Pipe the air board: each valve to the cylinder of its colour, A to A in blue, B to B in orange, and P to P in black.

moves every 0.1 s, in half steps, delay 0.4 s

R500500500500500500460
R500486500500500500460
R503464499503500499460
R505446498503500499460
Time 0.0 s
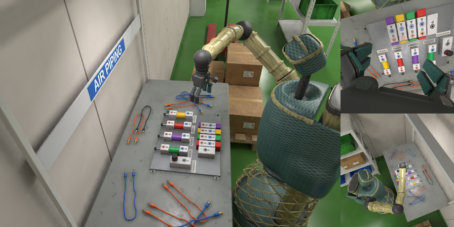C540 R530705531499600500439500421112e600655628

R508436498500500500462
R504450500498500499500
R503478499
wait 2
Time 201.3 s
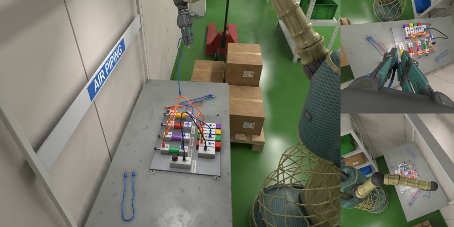C540 R518658608518590460440478423013e604569571

hold
hold
hold
hold
hold
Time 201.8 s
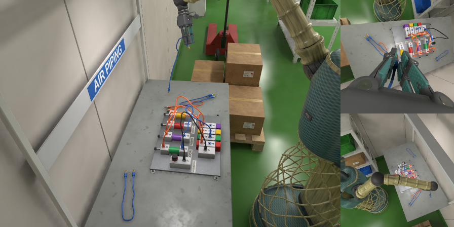C540 R518658608518590460440478423013e604569571

hold
hold
hold
hold
hold
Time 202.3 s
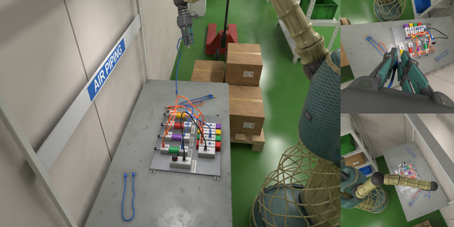C540 R518658608518590460440478423013e604569571

hold
hold
hold
R500524496501498503500
R502552492501492507500
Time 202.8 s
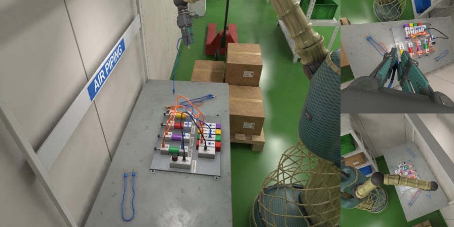C540 R518658608518590460440478423013e604569571

R502574483499484515500
R503584472499476522500
R508592459499470527500
R510596447500468530500e513496514
R511596440502466530500
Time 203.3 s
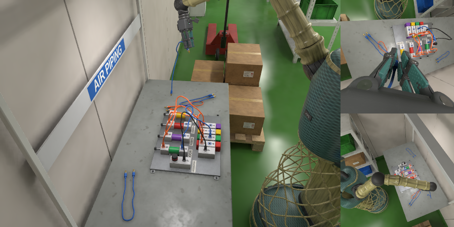C540 R518666607516591461444476421013e604569571

R511596440502464530500
R510594438503462529500
R510594438503460529500
R508592434505460530500
R507588431505460530500
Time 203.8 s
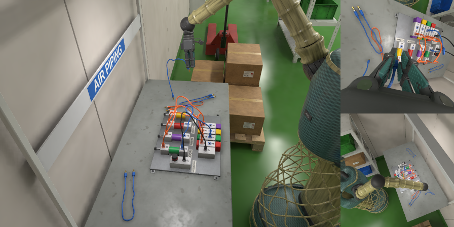C540 R520696592503593464483465408013e607570578

R507584427506458531500
R504580425507456529500
R497572419507456529500
R491562414507456529500
R484546410508458527500
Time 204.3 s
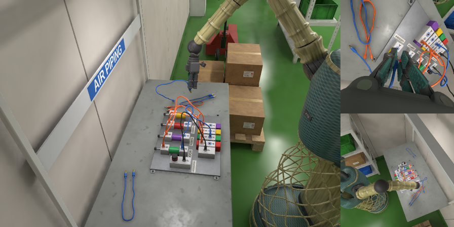C540 R522720576492594467524470408013e606574586

R477534411510460524500
R474528421509466521500
R475526437508474515500
R480532460504484509500
R488538480500494504500
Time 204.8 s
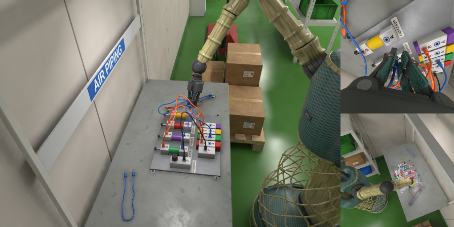C540 R519737553481593470565489425013e597584590

R495526493499498502500
hold
hold
hold
hold
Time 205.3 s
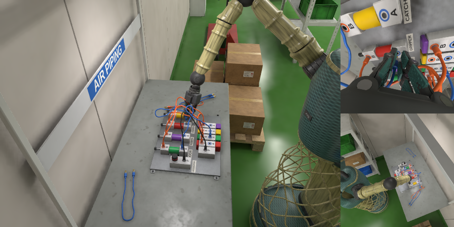C540 R514746540477593471578500437013e587591583

hold
R499500502
hold
hold
hold
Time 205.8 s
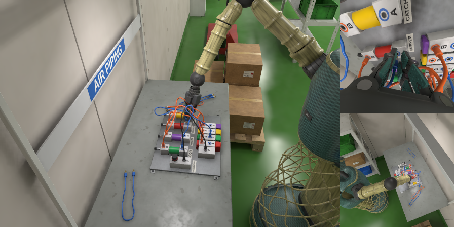C540 R514746540477593471578500437013e587592584

R503500499498500504500
R503502499495500504500
R503504499495500504500
R500508500
R499512497
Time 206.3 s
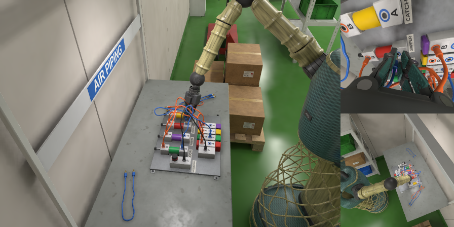C540 R514746540476592470578500437013e587592585

R499512497
R500514500503500499500
R502518501
R501526498504500497500
R501532498505500496500
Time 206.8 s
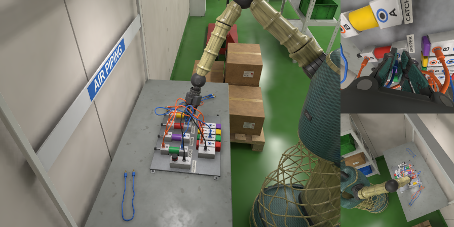C540 R514749540474591468578500437013e587595588

R499534497505500496500
R499536497506500494500
R501530498
R500528500
R502516501502500496500
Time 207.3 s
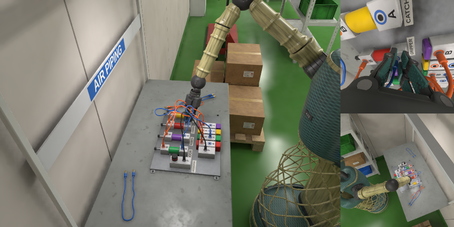C540 R514752540474592470578501437013e584597587

R502502501498500499500
R502496501498500499500
R502492501499500502500
hold
hold
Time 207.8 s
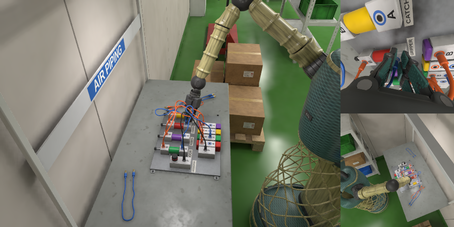C540 R514752540474591469578501437013e584598588

R501492498500500500537
hold
hold
R502500501
R501498503
